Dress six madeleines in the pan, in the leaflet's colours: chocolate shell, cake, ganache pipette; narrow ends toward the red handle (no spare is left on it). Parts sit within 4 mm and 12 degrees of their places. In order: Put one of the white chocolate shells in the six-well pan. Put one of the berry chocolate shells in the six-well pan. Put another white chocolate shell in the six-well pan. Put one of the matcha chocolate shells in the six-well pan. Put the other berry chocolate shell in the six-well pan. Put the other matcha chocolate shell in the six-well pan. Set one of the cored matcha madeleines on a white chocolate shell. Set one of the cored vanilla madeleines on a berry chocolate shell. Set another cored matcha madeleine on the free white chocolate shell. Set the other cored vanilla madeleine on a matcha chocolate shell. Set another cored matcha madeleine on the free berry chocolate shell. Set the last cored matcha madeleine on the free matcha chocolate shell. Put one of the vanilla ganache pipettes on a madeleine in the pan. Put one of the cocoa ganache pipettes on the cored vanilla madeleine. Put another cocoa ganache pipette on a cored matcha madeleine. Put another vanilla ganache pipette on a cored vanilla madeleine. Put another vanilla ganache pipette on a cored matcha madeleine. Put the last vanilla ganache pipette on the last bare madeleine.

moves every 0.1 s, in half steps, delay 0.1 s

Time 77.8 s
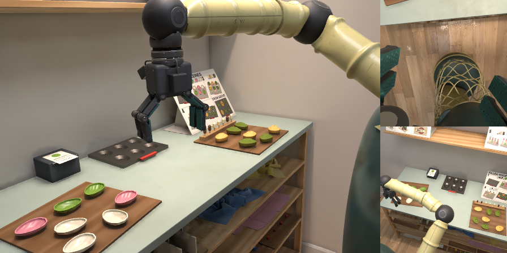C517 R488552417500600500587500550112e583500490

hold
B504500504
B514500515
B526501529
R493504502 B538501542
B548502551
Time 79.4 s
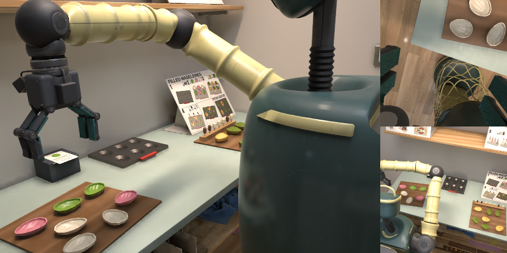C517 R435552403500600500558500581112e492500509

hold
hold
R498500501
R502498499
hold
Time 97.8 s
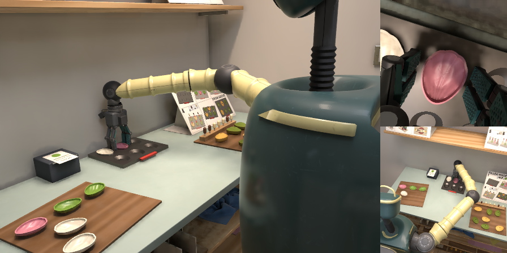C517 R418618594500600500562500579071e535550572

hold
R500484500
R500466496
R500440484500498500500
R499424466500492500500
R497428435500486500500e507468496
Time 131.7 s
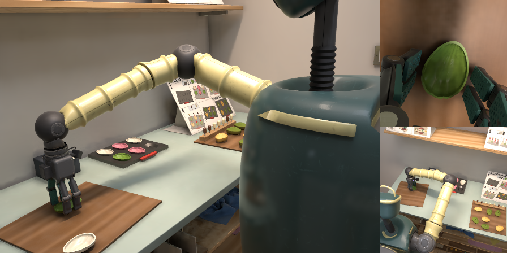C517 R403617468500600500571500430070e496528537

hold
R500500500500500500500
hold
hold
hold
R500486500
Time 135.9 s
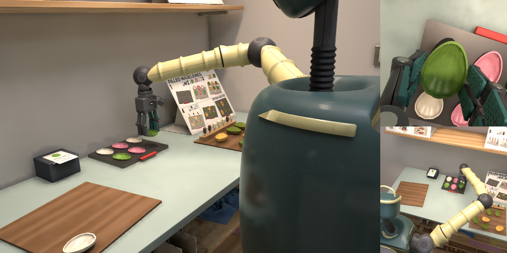C517 R451604594500600500438500422057e568526576

R497534499
R498544501
R498544501
R499536498
R499526498
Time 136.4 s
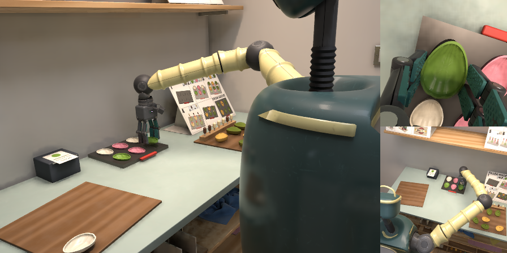C517 R450613594501600500438500422057e566529577

R499518498
R500512500
R500506500
R501502497500500500514
R501498497500500500513
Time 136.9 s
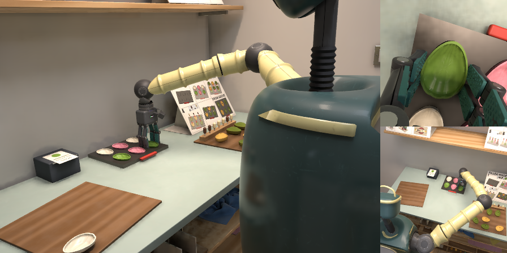C517 R450618594500600500438500422058e565531577

hold
hold
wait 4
R498500501
hold
hold
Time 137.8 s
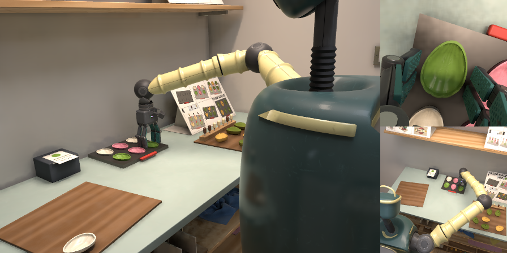C517 R450618594500600500438500422070e565531577

hold
R501484497
R499466498
R499436498
R499414498
R502408499
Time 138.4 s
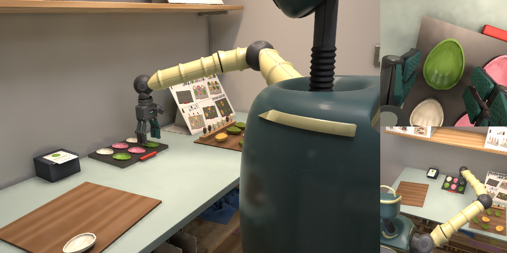C517 R450613594500600500438500422070e566529577

R501420497500500500500
R499442498
R500464500
R500484500
R499494498
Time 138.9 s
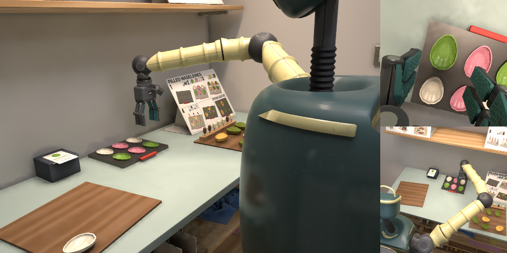C517 R450592594500600500438500422070e568521574

hold
hold
B501500499
B502500490
B503500473
R504500502 B505500456
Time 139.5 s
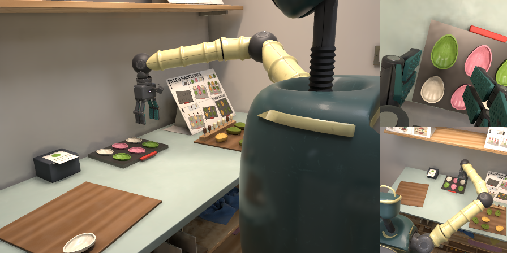C517 R452591595500600500437500422070e569521574

R507498503 B507500443
R504500502 B508500436
B508500438
B507500446
B505500458
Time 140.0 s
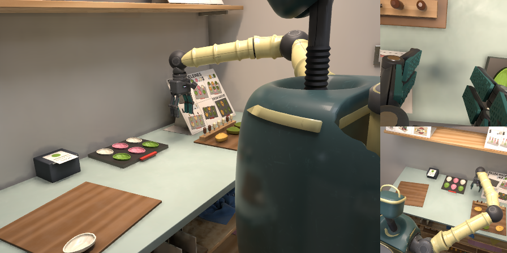C517 R491591618500600500423500436070e602521573

R496498496 B503500476
R496498496
R491498497
hold
hold
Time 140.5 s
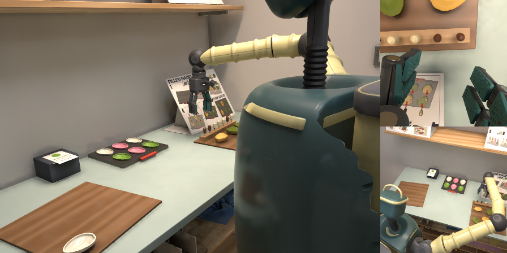C517 R508591624500600500418500443070e615521571

R501500499500498500496 B500500500
R508500500500488500500
R520502499500474500500
R527504501500452500500
R530506503500432500500
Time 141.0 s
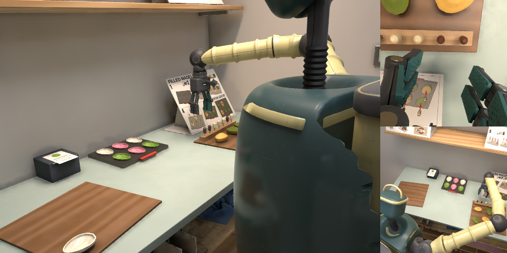C517 R509591624500600500422500437066e617522571

R530504503500420500500
R531504502500414500500
R531504502500412500500
R531504502501412499500
R530504501500414497500
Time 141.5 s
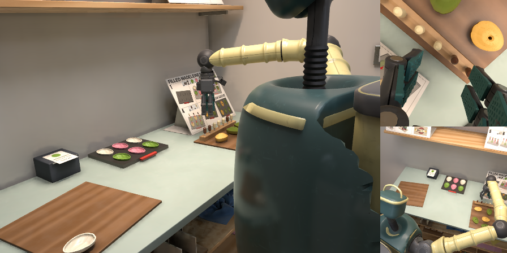C517 R518593625499600500489500401066e625527571

R530504501499412499500
R530506503500412500500
R530508503500412500500
R530508501499412499500
R530508501499412499500e530524498
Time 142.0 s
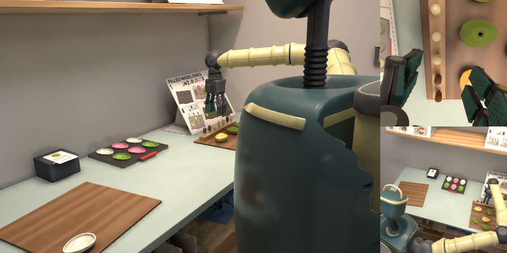C517 R527595626500600500567500426066e633532571

R530508503500412500500e525524499
R528508502500412500500e524520498
R528510502501412499500
R527512501500412500500
R527512501500412500500
